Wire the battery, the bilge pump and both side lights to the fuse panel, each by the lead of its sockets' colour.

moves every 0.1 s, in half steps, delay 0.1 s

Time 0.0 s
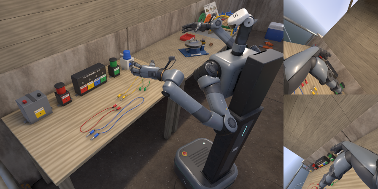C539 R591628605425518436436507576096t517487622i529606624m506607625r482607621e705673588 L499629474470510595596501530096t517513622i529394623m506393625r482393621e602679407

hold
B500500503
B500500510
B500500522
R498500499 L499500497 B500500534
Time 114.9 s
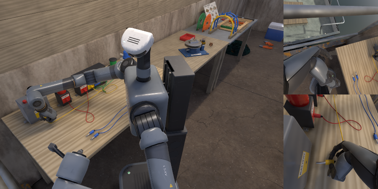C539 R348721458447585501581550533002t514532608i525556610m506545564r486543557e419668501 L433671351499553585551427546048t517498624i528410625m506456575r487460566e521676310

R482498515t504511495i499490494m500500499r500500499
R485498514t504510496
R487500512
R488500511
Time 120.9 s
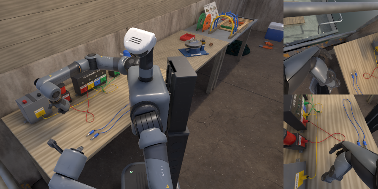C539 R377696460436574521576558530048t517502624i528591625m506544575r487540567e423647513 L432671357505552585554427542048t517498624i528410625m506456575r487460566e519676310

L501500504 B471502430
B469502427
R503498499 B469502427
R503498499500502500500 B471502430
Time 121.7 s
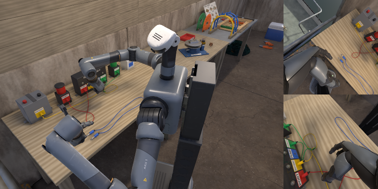C539 R422696510448574544581558498048t517502624i528591625m506544575r487540567e486647541 L434670394537553577566427518048t517498624i528410625m506456575r487460566e495676317

L499500496 B495501490
R495502496
L496502499
hold
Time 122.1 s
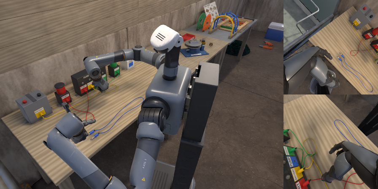C539 R426696512449573545581559495048t517502624i528591625m506544575r487540567e494647542 L435670396539553576567427516048t517498624i528410625m506456575r487460566e493676318

hold
hold
R503502491502492501500e498490499 B500500500
R502506482504484499500e494474498
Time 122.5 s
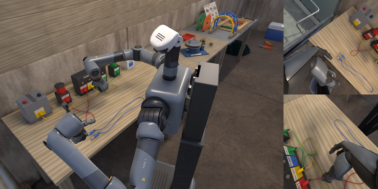C539 R426696512449573545581559496048t517502624i528591625m506544575r487540567e493647542 L435670396539553576567427516048t517498624i528410625m506456575r487460566e493676318

R505508472509476499500e491472495
R511508463511470498500e488472492
R513508456511462498500e487478489
R513510451513456498500e487486489
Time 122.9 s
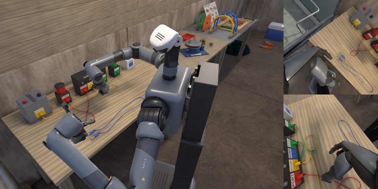C539 R427698505442571539580557516048t517502624i528591625m506544575r487540567e492641541 L435671396539552576567427516048t517498624i528410625m506456575r487460566e493676318

R511510449514454496500e484478484
R510510446514456496500e478470478
R512510447516456497500
R512510447514454496500
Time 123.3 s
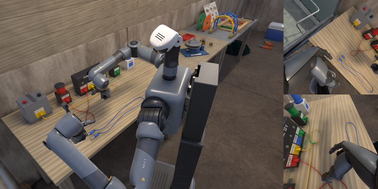C539 R429700493432569525571553547048t517502624i528591625m506544575r487540567e488636537 L435671396539552576567427516048t517498624i528410625m506456575r487460566e493676318

R511510449513454498500
R511510449513456498500
R511508449514456496500
R510508448516454497500
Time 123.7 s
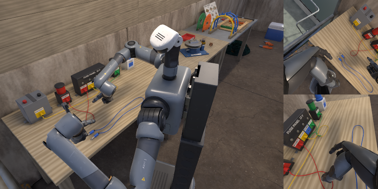C539 R432702481427568508551545573048t517502624i528591625m506544575r487540567e484635533 L435671396539552576567427516048t517498624i528410625m506456575r487460566e493676318

R510510448515454499500
R510510448513456498500
R511510449514456496500
R510510448514456496500
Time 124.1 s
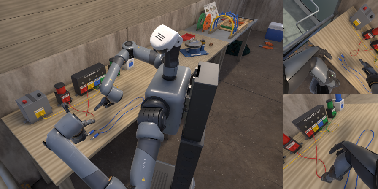C539 R434704470428569491523535591048t517502624i528591625m506544575r487540567e480633528 L435671396539552576567427516048t517498624i528410625m506456575r487460566e493676318

R510512448514454496500
R507512449513454498500
R509512450513456498500
R509514450515456499500
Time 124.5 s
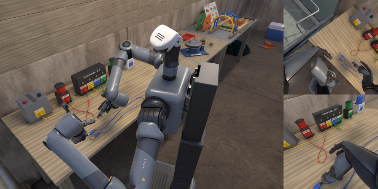C539 R436707458435572475492525596048t517502624i528591625m506544575r487540567e477631522 L435671396539552576567427516048t517498624i528410625m506456575r487460566e493676318

R507516449516454497500
R507520449514454496500
R507522456513458498500
R507522462511462498500
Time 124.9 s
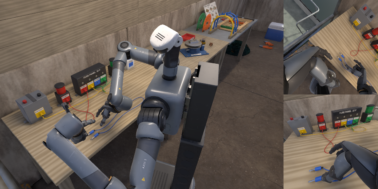C539 R438711447447577464460515590048t517502624i528591625m506544575r487540567e474629516 L435671396539552576567427516048t517498624i528410625m506456575r487460566e493676318

R504524472510468497500
R500522481507474498500
R501520490506480500500
R501514496504486499500
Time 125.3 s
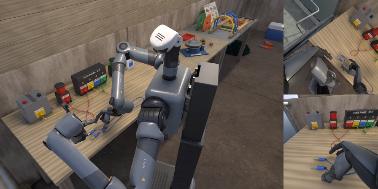C539 R439716441457580459441510580048t517502624i528591625m506544575r487540567e473629513 L435671396539552576567427516048t517498624i528410625m506456575r487460566e493676318

R501508498
R500502500500498500500
hold
hold
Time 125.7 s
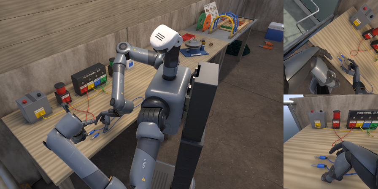C539 R439717440459581458437508577048t517502624i528591625m506544575r487540567e473629513 L435671396539552576567427516048t517498624i528410625m506456575r487460566e493676318

hold
R498504487504500495500
R495508471510500491500
R492512457517500487500
R491516452520500486500
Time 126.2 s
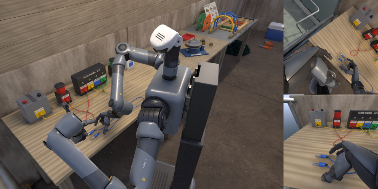C539 R439718438461583460438508578048t517502624i528591625m506544575r487540567e472630509 L435670396539553576567427516048t517498624i528410625m506456575r487460566e493676318

R493522459515502486500
R497526473512500491500
R498524487506500496500
R499520497
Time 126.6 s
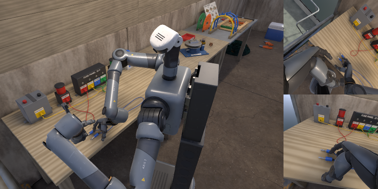C539 R438723430469591471438504579048t517502624i528591625m506544575r487540567e468634498 L435671396539552576567427516048t517498624i528410625m506456575r487460566e493676318

R492514506
R483508513
R479502518
R479500518
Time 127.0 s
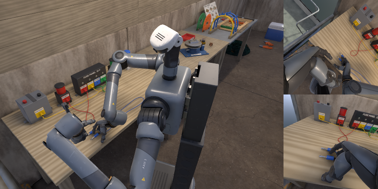C539 R436726430470591472439504579048t517502624i528591625m506544575r487540567e468636497 L435671396539552576567427516048t517498624i528410625m506456575r487460566e493676318

R481500517
R485500514
hold
R497498503
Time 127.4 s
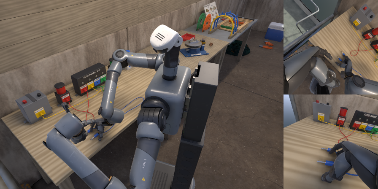C539 R432727434470591472439504579048t517502624i528591625m506544575r487540567e469635500 L435671396539552576567427516048t517498624i528410625m506456575r487460566e493676318

hold
Rt500503497i500494493
Rt500508491i499488486
Rt500512484i499488485
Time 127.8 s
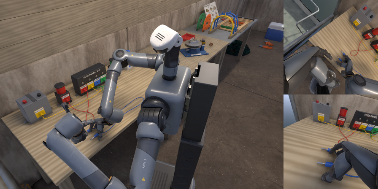C539 R431726434470591472439504579046t517503623i527589624m506544575r487540567e469635501 L435671396539552576567427516048t517498624i528410625m506456575r487460566e493676318

R501502498t500510487i499490491
Rt500509492i499490497
R500500500t500510497i499494499
Rt500506499i499495499
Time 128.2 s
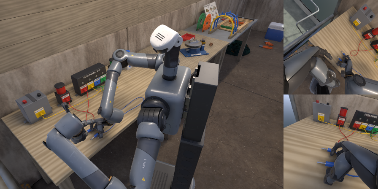C539 R432727434470591472439504579025t517517608i526573609m506544575r487540567e469635500 L435671396539552576567427516048t517498624i528410625m506456575r487460566e493676318

Ri500496500
hold
Rt500501500
Rt500503500
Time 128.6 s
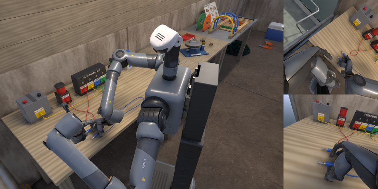C539 R431726434470591472439504579016t517523607i526567609m506544575r487540567e469635500 L435671396539552576567427516048t517498624i528410625m506456575r487460566e493676318

Rt500500499i500498499
Rt501505498i500493497m500500498r500500498
Rt500501500i500499499m500499500r500500499
R502502501t501505500i500497499m500500498r500500498
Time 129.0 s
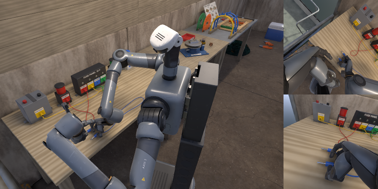C539 R431726434470591472439504579012t517525607i526564608m506544574r487540567e469635500 L435671396539552576567427516048t517498624i528410625m506456575r487460566e493676318

R502504501t499499502i500505502m500500501r500500501
R504508499t499499501
R504510499
R504510499t500499500i500501500
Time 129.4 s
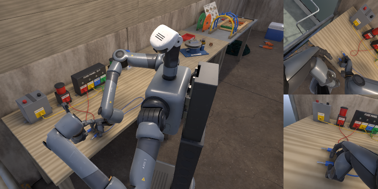C539 R432727434470591472439504579011t517527608i526566609m506544574r487540566e469635500 L435671396539552576567427516048t517498624i528410625m506456575r487460566e493676318

R503510499
R503508499
R502506501
R502504501
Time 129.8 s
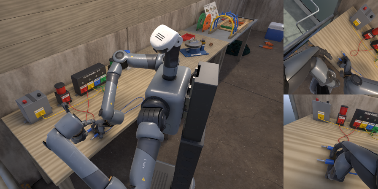C539 R432730434470591472439504579012t517526608i526567609m506544575r487540567e469637499 L435671396539552576567427516048t517498624i528410625m506456575r487460566e493676318

hold
hold
hold
R500502500
R500506500
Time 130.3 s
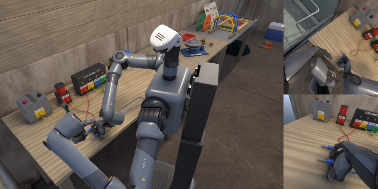C539 R433730434470591472439504579012t517526608i526567609m506544575r487540567e469637499 L435671396539552576567427516048t517498624i528410625m506456575r487460566e493676318

R502506501t500505500i500495500
hold
Ri500495500
Ri500495500
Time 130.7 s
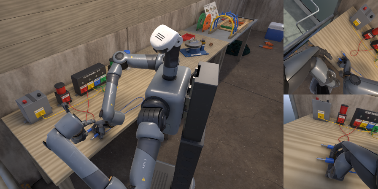C539 R433731434470591472439504579007t518530608i525562609m506544575r487540567e469638499 L435671396539552576567427516048t517498624i528410625m506456575r487460566e493676318

Ri500495500
Rt500502500i500495500
R500504500t500500499i500499499
R500506500t501503498i500496497m500500497r500500497
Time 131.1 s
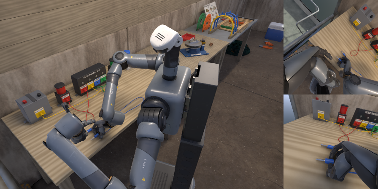C539 R433731434470591472439504579004t518530608i525558610m506544575r487540567e469637499 L435671396539552576567427516048t517498624i528410625m506456575r487460566e493676318

Rt501507497i500493495
R500506500m500500497r500500497
Rt500509498i499492497m500500497r500500497
R499506502t500508498m500500497r500500497
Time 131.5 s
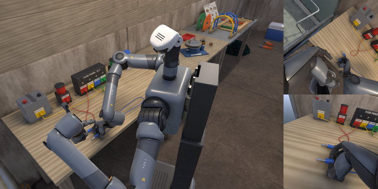C539 R433731434470591471439504579003t518531606i525557608m506544572r487541564e468638499 L435671396539552576567427516048t517498624i528410625m506456575r487460566e493676318

R499508502m500500497r500500497
Rm500500497r500500497
Rm500500497
Rm500500497r500501497
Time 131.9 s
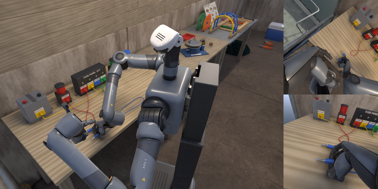C539 R433731434470591471439504579003t518531606i525557608m506544568r487541560e468638499 L435670396539552576567427516048t517498624i528410625m506456575r487460566e493676318

hold
Rm500501498
Ri499492496m500501498r500501499
R498502506t501513496i499488493
R499488515t502516494i499486491
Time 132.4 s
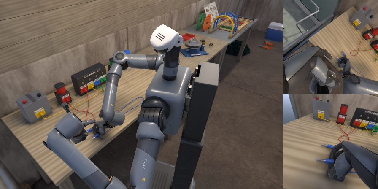C539 R433731434470591471439504579003t518531606i525557608m506545564r487542557e468638499 L435671396539552576567427516048t517498624i528410625m506456575r487460566e493676318

R500474530500504500500t502517493i499485491
R501462547496514501500t503515494i499486492
R502458566494526500500t503510497i499490495m500500499r500501499
R503458588492538499500t504507498i500493497
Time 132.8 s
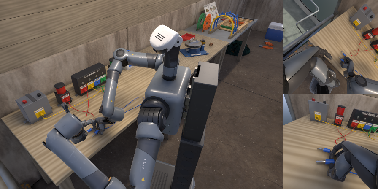C539 R433727440469591472442505582001t515533607i525557608m506545564r486542557e470634505 L434671396539552576567427516048t517498624i528410625m506456575r487460566e493676318

R502464602488546498500t504508497i499492496
R502472609487548500500t504510495i499490494
R504478609489546500500t504513494i499488493
R504480609489546500500t504514493i499487492m500500501
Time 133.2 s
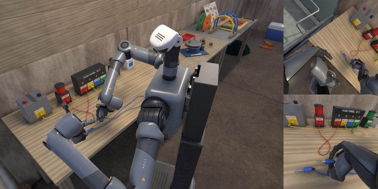C539 R433719461461589476470513595002t516532608i525557609m506545563r486543556e476629520 L434671396539552576567427516048t517498624i528410625m506456575r487460566e493676318

R502484611488548498500t505516492i499486491
R500488610488548498500t505515493i499487492
R500492610489546500500t504510496i499491495m500501499
R499492612489546500500t504508497i500493496
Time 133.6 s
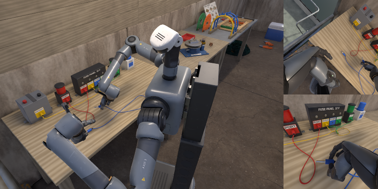C539 R433715484454587483505521598002t516532607i525556609m506545564r486543556e487627535 L435671396539552576567427516048t517498624i528410625m506456575r487460566e493676318

R499494612488546498500
R497496611488546498500
R497500611489548500500
R495504611489548500500
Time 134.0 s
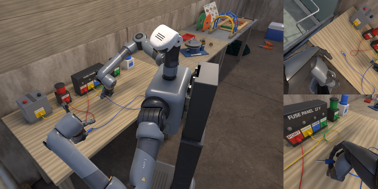C539 R432714509450586492537529588003t516532608i525557609m506546562r486543556e499627546 L435671396539552576567427516048t517498624i528410625m506456575r487460566e493676318

R493506606489544500500m500499501
R490506600490542499500t503510496i499491495
R491510588492536499500t503512495i499489494
R488512572493530502500t504514494i499488493
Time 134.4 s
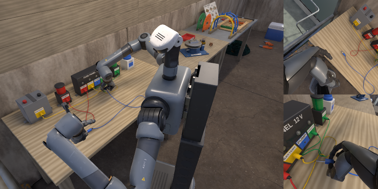C539 R431715532450586502564535568002t516532608i525557609m506545563r486543556e506629550 L435671396539552576567427516048t517498624i528410625m506456575r487460566e493676318

R489514551496524501500t504515493i499486492
R486512533496518501500t504511495i499490494
R490508518498510499500i499489494
R495502507t503508496i499493496
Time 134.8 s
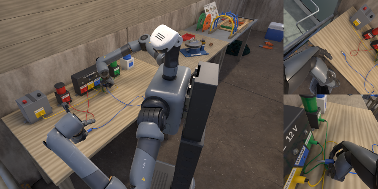C539 R428718544451587508576538553002t516532608i525557609m506545563r486543556e507632551 L435671396539553576567427516048t517498624i528410625m506456575r487460566e493676318

hold
R501500498499500502500
R500500500
hold
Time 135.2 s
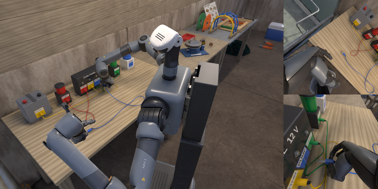C539 R427718545451587508576538552002t516532608i525557609m506545563r486543556e506632551 L435671396539552576567427516048t517498624i528410625m506456575r487460566e493676318

hold
R494500506499502497500
R487500512499506497500
R482502515496508499500e481500489
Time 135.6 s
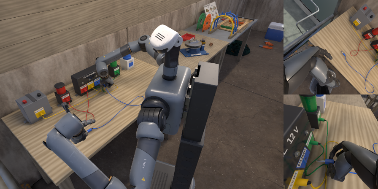C539 R427718546451587508577538551002t516532608i525557609m506545563r486543556e506633551 L435671396539552576567427516048t517498624i528410625m506456575r487460566e493676318

R481504517496508499500e481500489
R484506516e486508493
R490510511500502500500
R495512507500502500500
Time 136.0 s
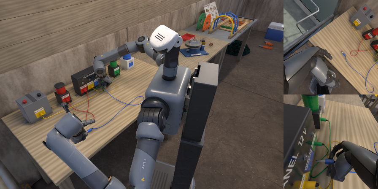C539 R423719549453588509580538547002t516532608i525557609m506545563r486543556e502633549 L434670396539552576567427516048t517498624i528410625m506456575r487460566e493676318

R495510502
R495506502
R494502506
R493500508
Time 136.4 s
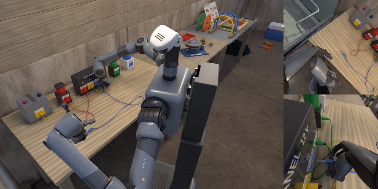C539 R422722550453588509580538546002t516532607i525557609m506545563r486543556e501635548 L435671396539552576567427516048t517498624i528410625m506456575r487460566e493676318

R491500507
R488498509
R488500509
R494500506
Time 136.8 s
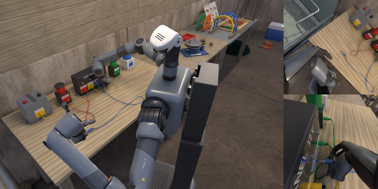C539 R420722552453588509580538546002t516532607i525557609m506545563r486543556e500636547 L435671396539552576567427516048t517498624i528410625m506456575r487460566e493676318

hold
hold
R496498505t502510496i499490495r500500501
R491498507t502511495
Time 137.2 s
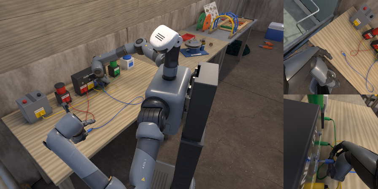C539 R419722552453588509580538546003t516532608i525557609m506545563r486543556e499636547 L435671396539552576567427516048t517498624i528410625m506456575r487460566e493676318

R491500507i499489494
R489500507t503513495i499488494
R486498510t504515493i499486492
R485498514t505517492i499484490
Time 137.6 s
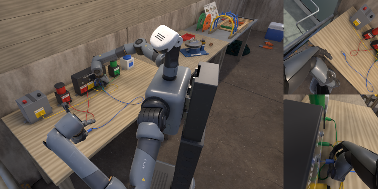C539 R418722554453588509580538546002t515532607i525557609m506545563r486543557e498637546 L435670396539552576567427516048t517498624i528410625m506456575r487460566e493676318

R482500515500502500500t505519491i498482488
R481498512t506521489i499480486
R481498512500504500500t507522488i498478485
R480498514500504500500i498478484
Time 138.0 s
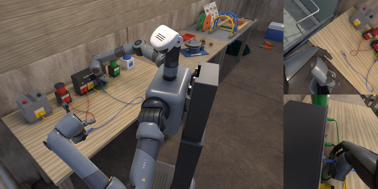C539 R416722555454588510581538545000t513534607i525557609m506545563r486543557e497638545 L435670396539552576567427516048t517498624i528410625m506456575r487460566e493676318

R477498517500504500500
R474498521t509520489
R473498522499502502500
R476498521
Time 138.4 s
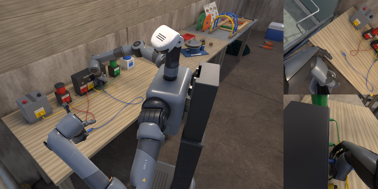C539 R414722557455589511583537542000t510536606i525557609m506545563r486543557e494639543 L435670395539552576567427516048t517498624i528410625m506456575r487460566e493676318

R482496515
hold
hold
hold
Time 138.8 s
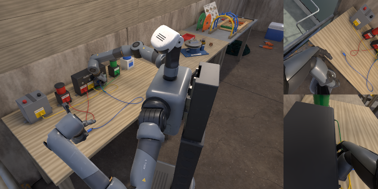C539 R413722558455589511583537541000t510536605i525557609m506545563r486543557e493640542 L435670395539552576567427516048t517498624i528410625m506456575r487460566e493676318

R494498504
R503500497t508515493i499482489
R504500495t503505498i500493497
Rt499500500i500501500
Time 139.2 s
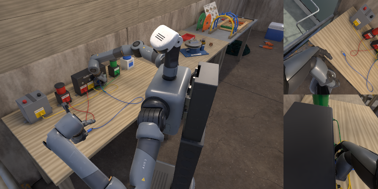C539 R413722557454588511583538541000t511536606i525557610m506545563r486543557e494639543 L435671396539552576567427516048t517498624i528410625m506456575r487460566e493676318

Rt499499500
Rt500499499i500502499
Rt500498499i500502499
Rt501495500i500506499m500500502r500499501
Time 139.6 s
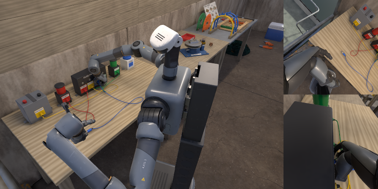C539 R413722557454588511583538541002t510534606i525560610m506545563r486543557e494639543 L435671396539552576567427516048t517498624i528410625m506456575r487460566e493676318

Rt504490502i501510499m500499506r500499505
Rt506493502i501508500m500498507r500499505
Ri500503500m500499507r500499505
Rt503499500m500500506r500499505
